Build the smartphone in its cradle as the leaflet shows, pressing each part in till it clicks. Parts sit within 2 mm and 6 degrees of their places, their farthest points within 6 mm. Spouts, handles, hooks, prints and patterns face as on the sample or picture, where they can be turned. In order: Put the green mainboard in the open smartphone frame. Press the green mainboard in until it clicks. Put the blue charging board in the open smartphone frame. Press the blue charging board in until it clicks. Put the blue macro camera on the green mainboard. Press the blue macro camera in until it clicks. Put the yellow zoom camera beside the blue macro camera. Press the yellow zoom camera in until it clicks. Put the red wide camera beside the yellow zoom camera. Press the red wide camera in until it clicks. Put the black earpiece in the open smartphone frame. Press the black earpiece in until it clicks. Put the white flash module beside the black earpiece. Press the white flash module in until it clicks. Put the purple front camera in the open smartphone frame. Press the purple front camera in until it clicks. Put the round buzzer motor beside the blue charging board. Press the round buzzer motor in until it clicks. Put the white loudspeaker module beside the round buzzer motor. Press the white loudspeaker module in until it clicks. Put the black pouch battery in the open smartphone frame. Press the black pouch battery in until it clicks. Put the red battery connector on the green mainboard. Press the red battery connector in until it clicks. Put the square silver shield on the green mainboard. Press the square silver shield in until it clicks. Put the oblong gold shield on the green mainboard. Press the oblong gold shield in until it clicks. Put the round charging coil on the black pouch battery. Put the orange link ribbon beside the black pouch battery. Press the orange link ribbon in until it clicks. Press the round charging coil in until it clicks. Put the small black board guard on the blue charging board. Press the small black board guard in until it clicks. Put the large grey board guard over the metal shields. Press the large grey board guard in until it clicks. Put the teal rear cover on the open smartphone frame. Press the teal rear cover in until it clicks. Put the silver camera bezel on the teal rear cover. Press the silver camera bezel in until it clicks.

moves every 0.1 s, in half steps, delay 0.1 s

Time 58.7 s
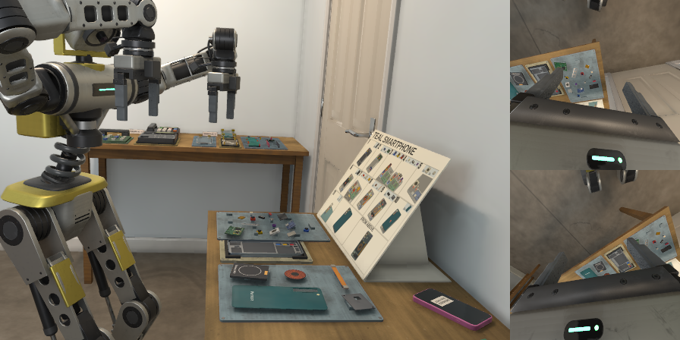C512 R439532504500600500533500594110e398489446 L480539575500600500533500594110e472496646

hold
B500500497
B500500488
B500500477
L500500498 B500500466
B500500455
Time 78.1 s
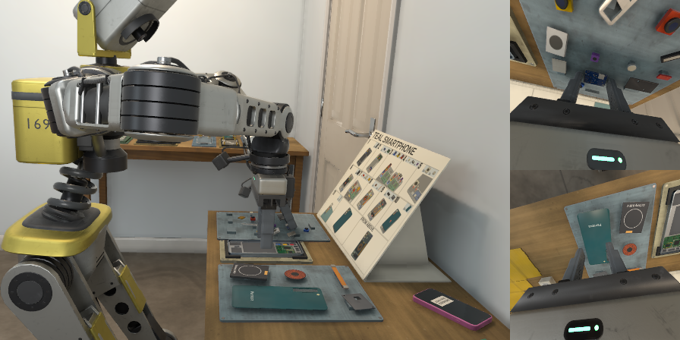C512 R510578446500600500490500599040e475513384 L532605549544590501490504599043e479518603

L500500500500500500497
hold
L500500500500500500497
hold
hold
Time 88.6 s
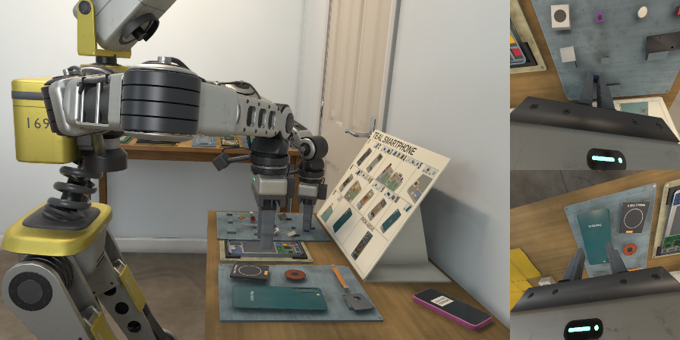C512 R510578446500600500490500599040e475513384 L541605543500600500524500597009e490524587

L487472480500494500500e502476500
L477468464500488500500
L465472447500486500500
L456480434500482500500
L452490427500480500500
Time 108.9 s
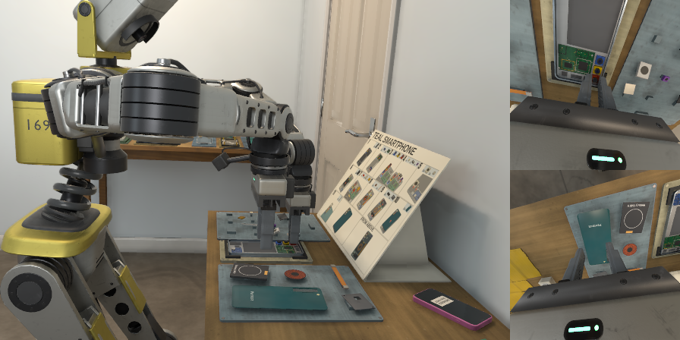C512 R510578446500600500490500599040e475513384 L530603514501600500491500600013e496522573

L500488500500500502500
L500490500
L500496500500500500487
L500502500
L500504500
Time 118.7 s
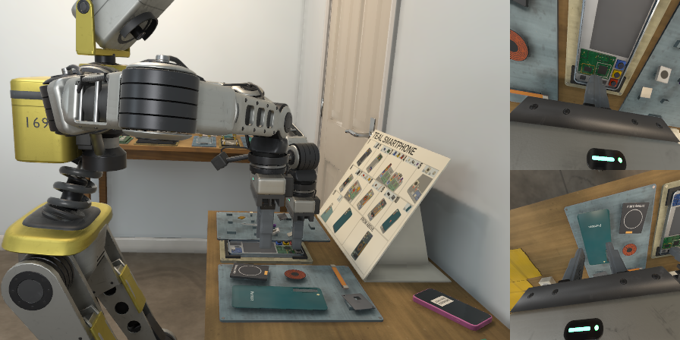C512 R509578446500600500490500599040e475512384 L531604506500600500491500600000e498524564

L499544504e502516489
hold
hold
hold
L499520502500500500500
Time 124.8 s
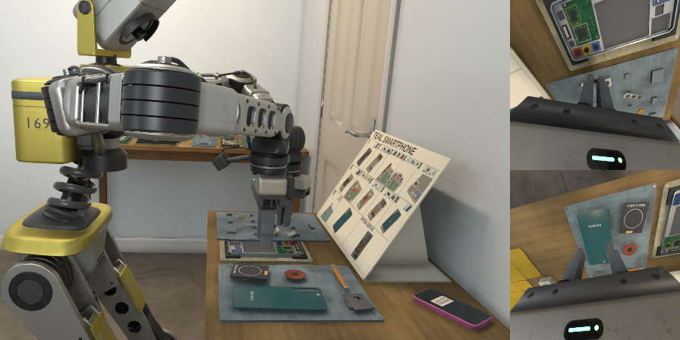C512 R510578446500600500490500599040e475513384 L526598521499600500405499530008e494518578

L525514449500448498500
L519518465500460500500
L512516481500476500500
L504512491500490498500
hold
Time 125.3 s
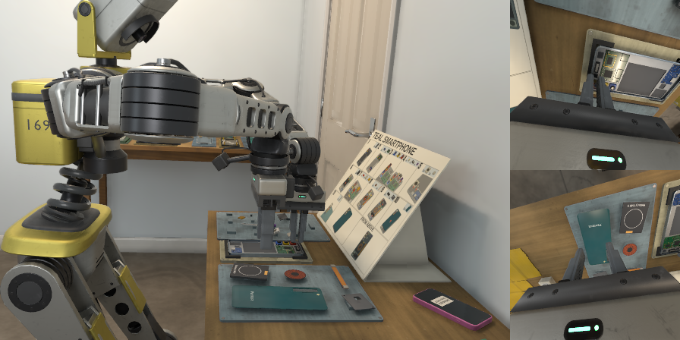C512 R510578446500600500490500599040e475513384 L532602510499600500400499492008e497521568

hold
hold
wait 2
L500502500502500501500
L498504500504498501500
L498506500
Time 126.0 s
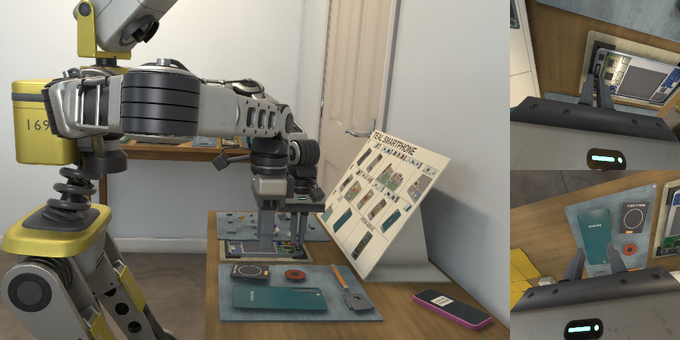C512 R510578446500600500490500599040e475513384 L532603510500600501400500491008e497522567

L500506500
hold
hold
L500500500500500500504
hold
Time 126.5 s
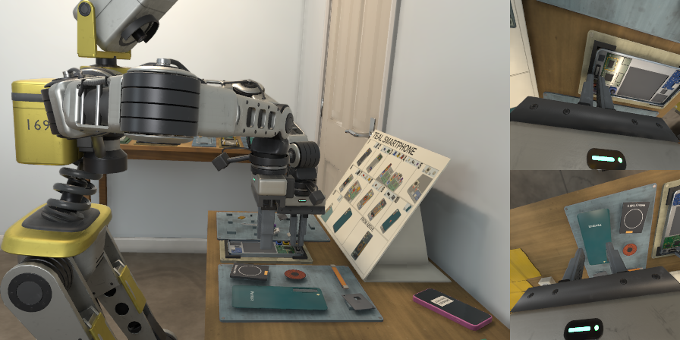C512 R510578446500600500490500599040e475513384 L532604510500600502400500491008e497522567

hold
L500496500498500500500
L502492500496500501500
L508492500
L512498499
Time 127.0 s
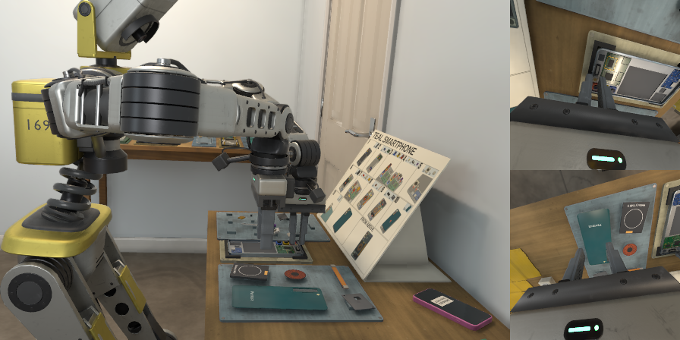C512 R510578446500600500490500599040e475513384 L532602510500600500400500491012e497522567

L508502498
L502506500
L500508500
L500512500
L500518502
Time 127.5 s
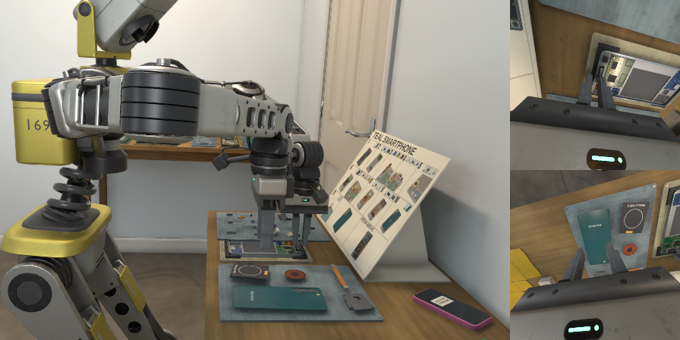C512 R510578446500600500490500599040e475513384 L533604510500600500400500491012e497523567

L500526502
L499536504
L499544504500500500500
L499546504
hold
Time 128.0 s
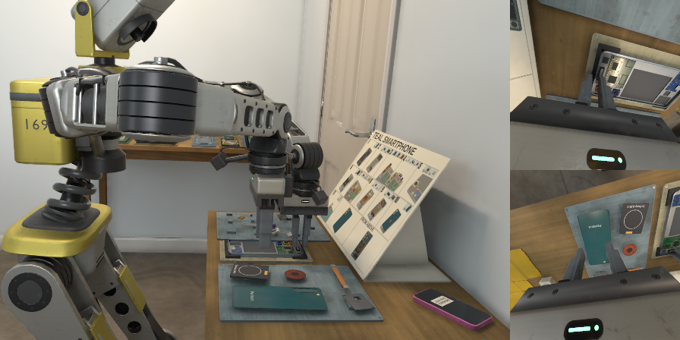C512 R509578446500600500490500599040e475513384 L533604510500600500400500491012e497524566

hold
L499522502
L499500502
L497484507
L493472516500500498506
L489470531
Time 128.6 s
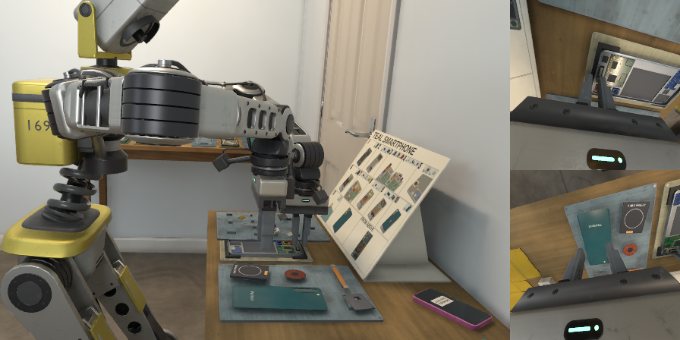C512 R510578446500600500490500599040e475513384 L533603510499600500400499491012e497523567

L482476547
L474482564
L470488575
L467496580e465480572
L467502580
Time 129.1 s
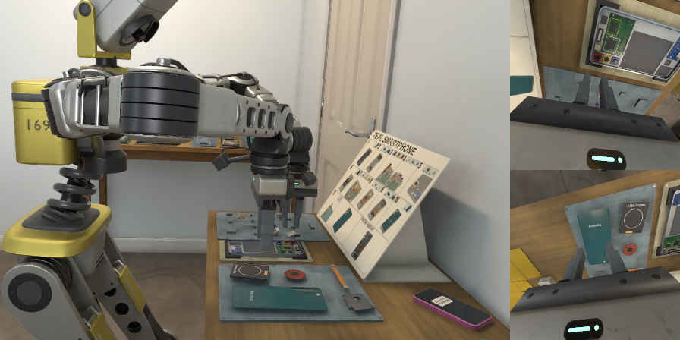C512 R510578446500600500490500599040e475513384 L527597527500600500400500491018e490516587

L472508572
L476514563
L480516546
L486518530
L494516518
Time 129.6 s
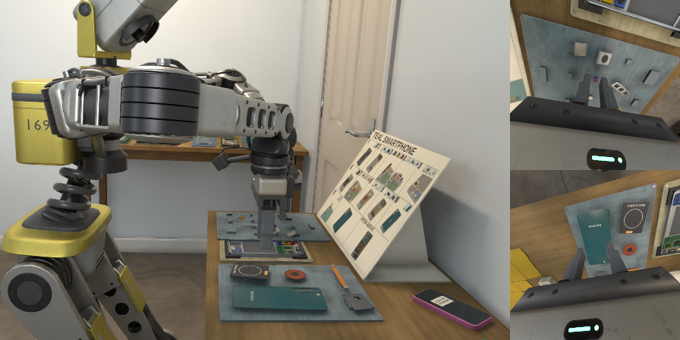C512 R510578446500600500490500599040e475513384 L520599543500600500400500491018e483516598

L498512509
hold
hold
hold
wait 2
L500506498
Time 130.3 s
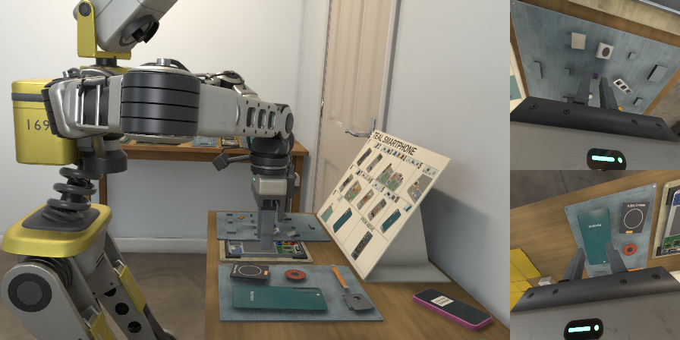C512 R510578446500600500490500599040e475513384 L520602545500600500400500491018e482517599

L500512498
L500514498
L500510500
hold
L500502500
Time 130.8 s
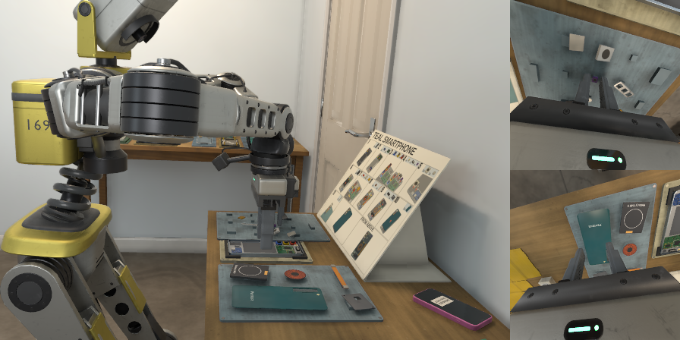C512 R510578446500600500490500599040e475513384 L519604545500600500400500491018e482518599

hold
hold
L500500500500500500497
L500500500500500500496
hold
L500500500500500500497
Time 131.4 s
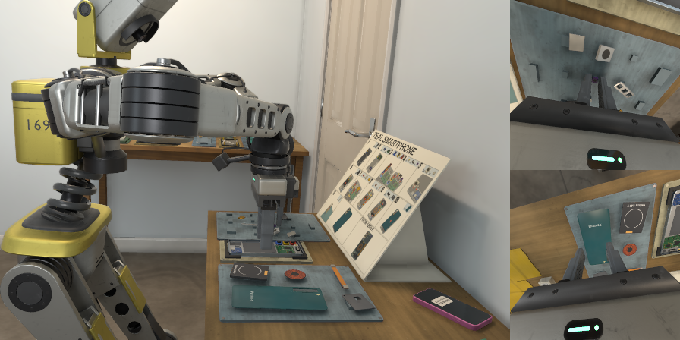C512 R510578446500600500490500599040e475513384 L519604545500600500400500491014e483519599

hold
L500500500500500500497
hold
hold
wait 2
L501490496
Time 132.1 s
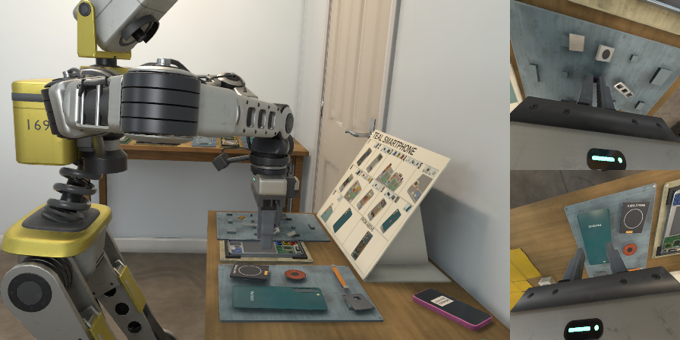C512 R510578446500600500490500599040e475513384 L519604545500600500400500491009e483519599

L503480487
L510472465
L517470443
L525476420
L529484405
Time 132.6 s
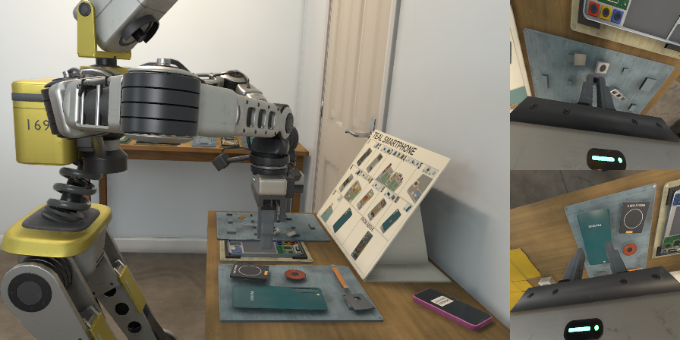C512 R510578446500600500490500599040e475513384 L522598535500600500400500491009e486517594

L529494397e546502407
L531502396
L529508405
L522514419
L517518441
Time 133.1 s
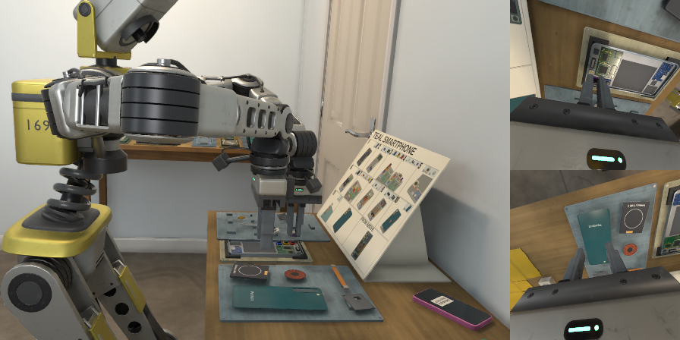C512 R510578446500600500490500599040e475513384 L530598508499600500400499491009e497519570

L513520460
L507518478
L504512491
L501506498
hold
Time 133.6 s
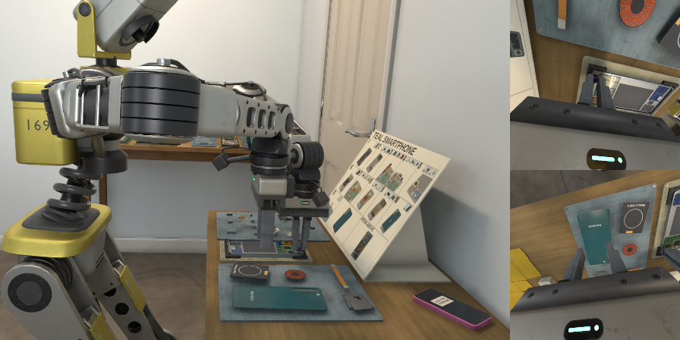C512 R510578446500600500490500599040e475513384 L532602500500600500400500491009e498523559

hold
L500500502
hold
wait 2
L500502500502500500500
L500504502504500501500
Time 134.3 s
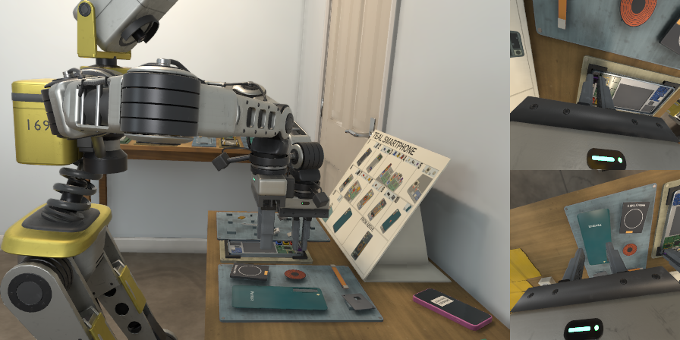C512 R510578446500600500490500599040e475513384 L532602501500600500400500491009e498523559

L500506500
hold
L500502500
hold
hold
L500500500500500500504
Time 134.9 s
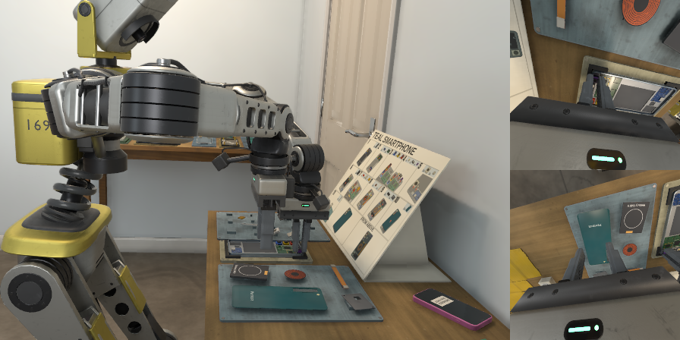C512 R510578446500600500490500599040e475513384 L532603501499600502400500491009e498524558

hold
L500498500
L500494500498500499500
L504492499496500499500
L513494501
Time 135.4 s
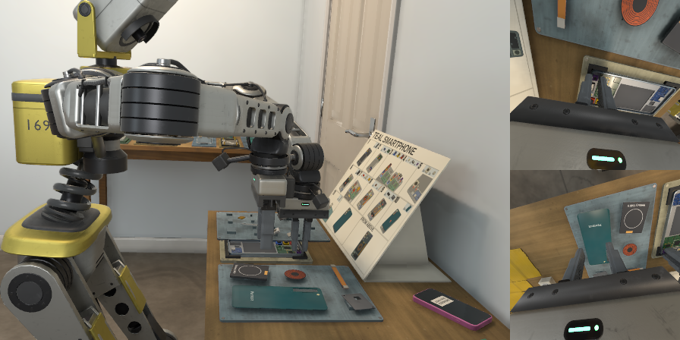C512 R510578446500600500490500599040e475513384 L532603501500600501400500491013e498523559

L513500501
L506504501
L502506500
L500510500
L500516500
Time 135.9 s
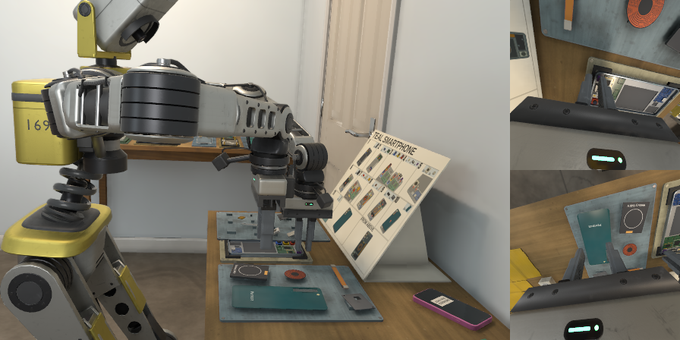C512 R510578446500600500490500599040e475513384 L534603501500600500400500491013e498524558

L500522502
L499532502
L499542504
L499544504
L499546504
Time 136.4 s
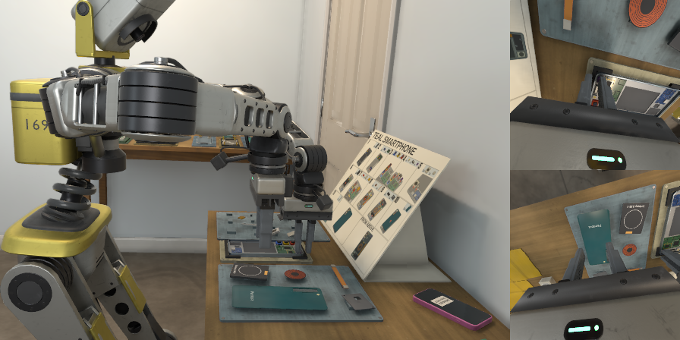C512 R509578446500600500490500599040e475513384 L534604501500600499400500491013e498525558

hold
hold
L500522502
L499498502500500500500
L496484511
L493472524500500498506
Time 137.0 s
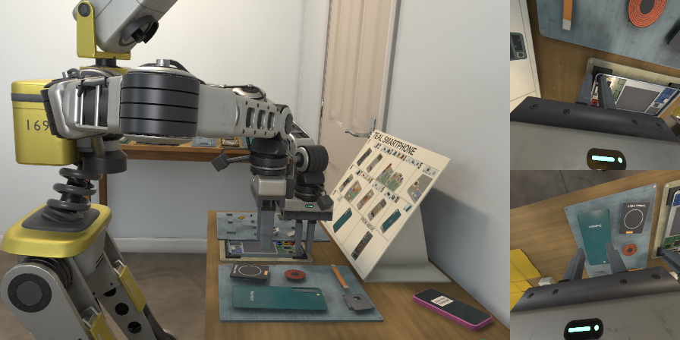C512 R510579446500600500490500599040e475514384 L534604501499600499400499491013e498525559

L488472544
L482478564500498498500
L476484584500496500500
L473488595500496500500
L470494599500496500500
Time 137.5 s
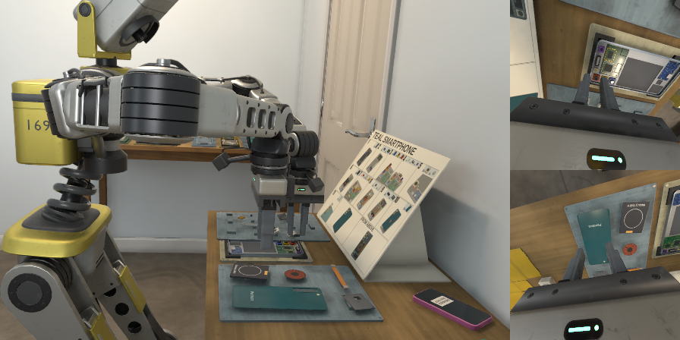C512 R510578446500600500490500599040e475513384 L530598515500600499401500489019e495519574

L470498601502496501500e458486584
L470502601502496501500e453488579
L472506599e446492576
L472510591500496500500e448498566
L475512580
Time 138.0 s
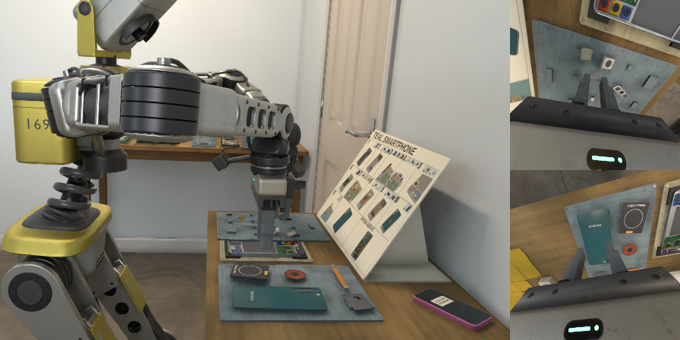C512 R510578446500600500490500599040e475513384 L523597543500600500401500486019e483516598

L483516559500498502500
L487520542500498502500
L493514524502498500500
L496510511
L499506502
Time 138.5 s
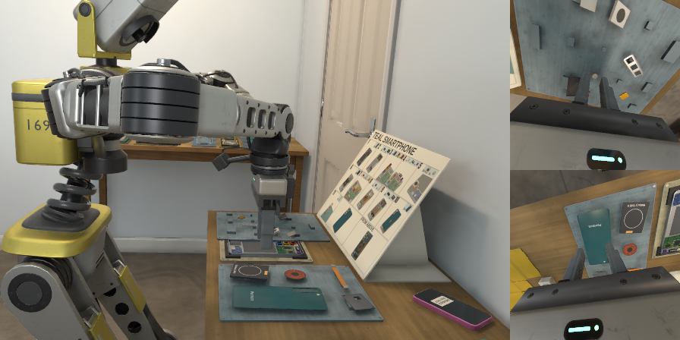C512 R510578446500600500490500599040e475513384 L518601558500600500401500484019e474517608

hold
hold
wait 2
L502506500
L502512500
L502512500
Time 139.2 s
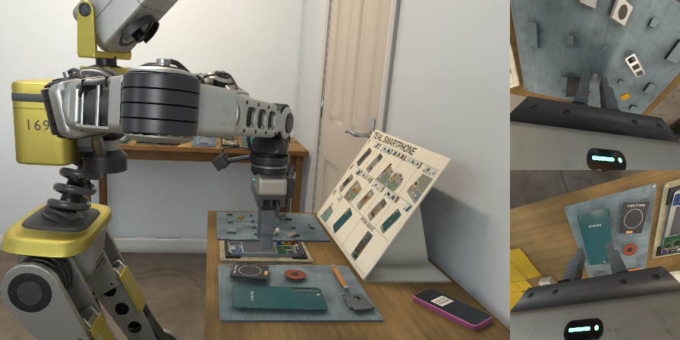C512 R510578446500600500490500599040e475513384 L518603558500600500401500484019e474518608

L500510500
L500506500
hold
hold
hold
L500500500500500500497
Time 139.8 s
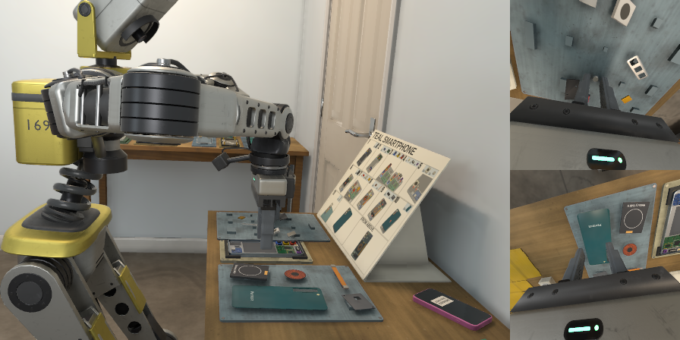C512 R510578446500600500490500599040e475513384 L518604558500600500401500484019e475519607

hold
L500500500500500500497
hold
L500500500500500500497
hold
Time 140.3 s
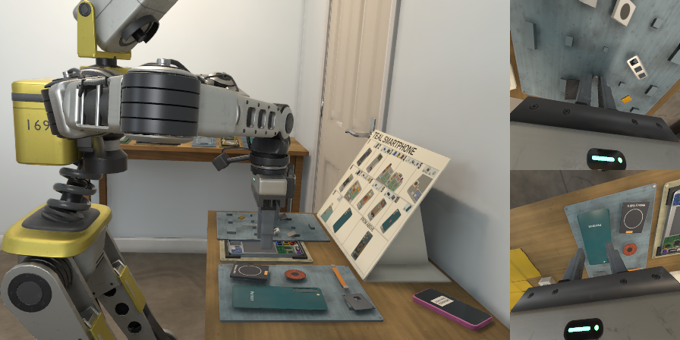C512 R510578446500600500490500599040e475513384 L518604558500600500401500484010e475519607

L500500500500500500497
hold
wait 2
L499490496
L495480489
L486474468
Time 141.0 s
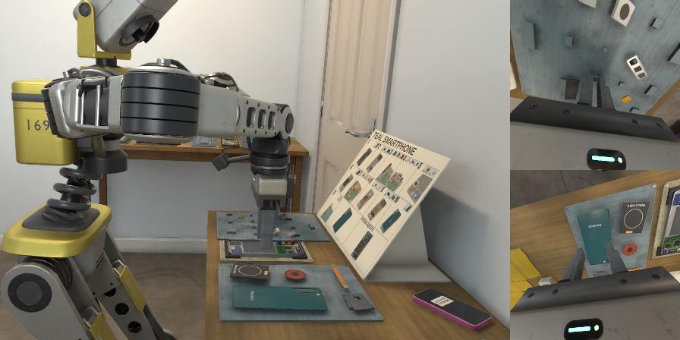C512 R510578446500600500490500599040e475513384 L518604558500600500401500484009e475519607

L477474446500502500500
L470476425500504500500
L465482412500504500500e538486458
L462490406500504500500e544488449
L459496405e546496440
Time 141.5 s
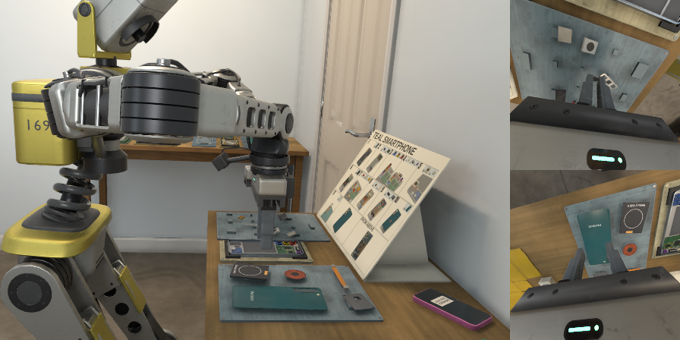C512 R510578446500600500490500599040e475513384 L511597542501600500401501486009e480515601

L459502405499502502500
L460506407499504502500
L464510414500504500500
L468514425500504500500
L477518444
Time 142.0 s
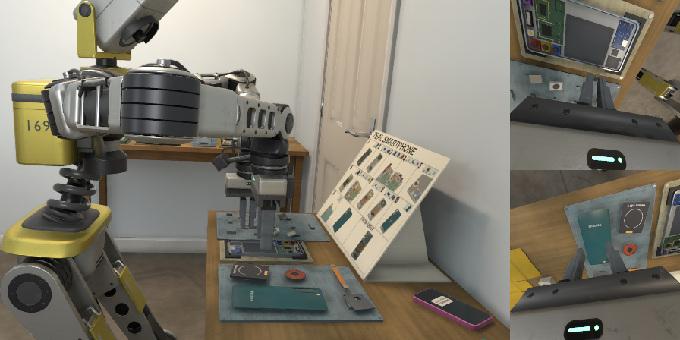C512 R510578446500600500490500599040e475513384 L500598516500600500401500489009e492516583

L485520462498502500500
L491516479
L498512490
hold
L500502500
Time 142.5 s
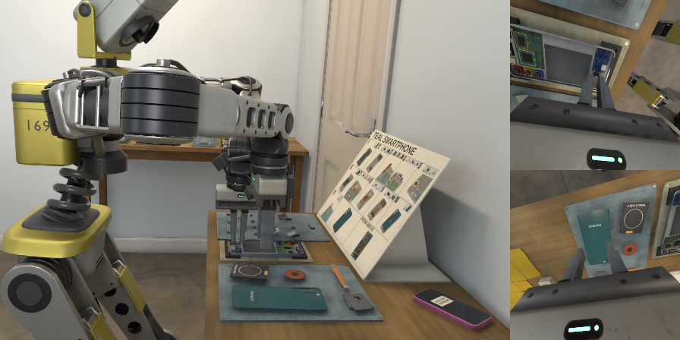C512 R510578446500600500490500599040e475513384 L496602507500600500400500491009e496520574

hold
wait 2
L498506500
L498510500502500500500
L500508500
L500506500
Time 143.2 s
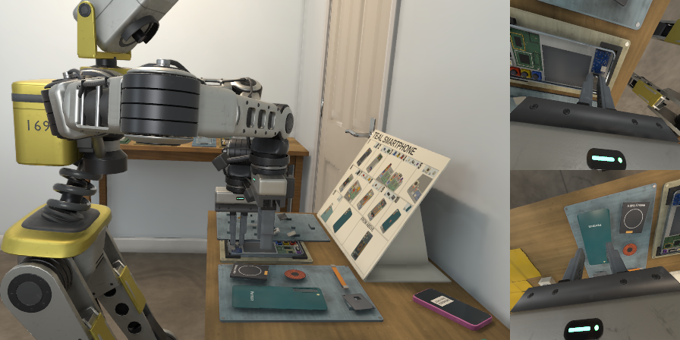C512 R510578446500600500490500599040e475513384 L496604507500600500400500490009e496521573

hold
hold
hold
L500500500500500500504
hold
hold
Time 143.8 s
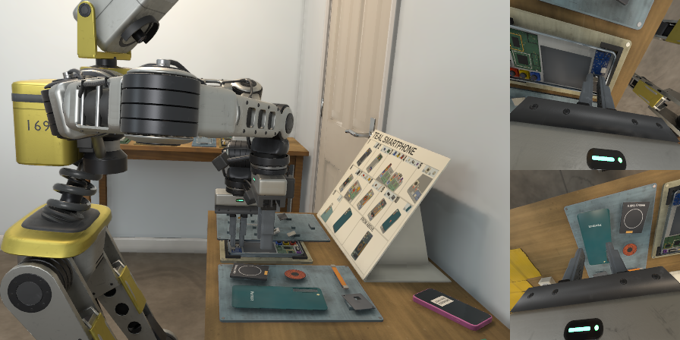C512 R510578446500600500490500599040e475513384 L496605507500600501400500490013e496521573

hold
L500496500
L500488500
L500488500
L500494498
L501500498498500500487
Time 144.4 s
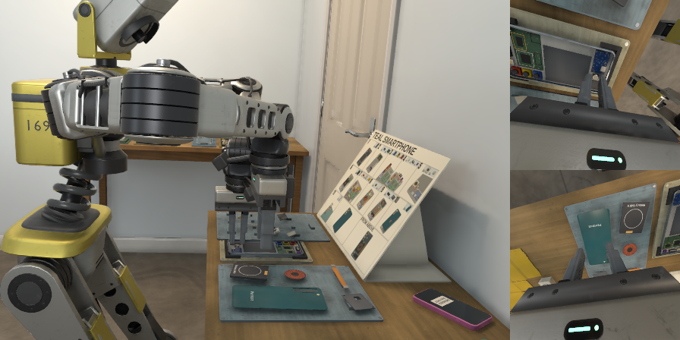C512 R510578446500600500490500599040e475513384 L496603507500600500400500490013e496520573

L502504500
L500506500500500500500
L500510500
L500514500
L499518502
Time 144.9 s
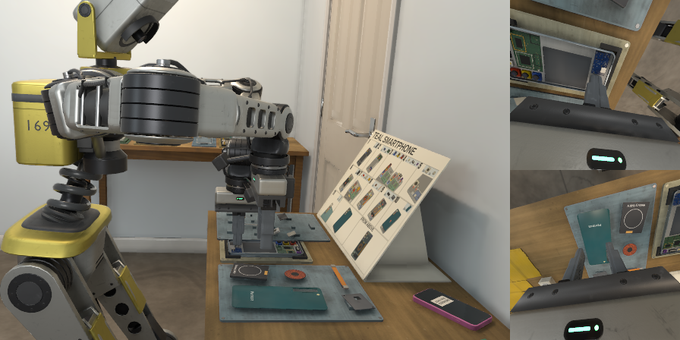C512 R510578446500600500490500599040e475513384 L496604507500600500400500491000e496521573

L499526502
L499534504
L497538505e502514491
L497538507
hold
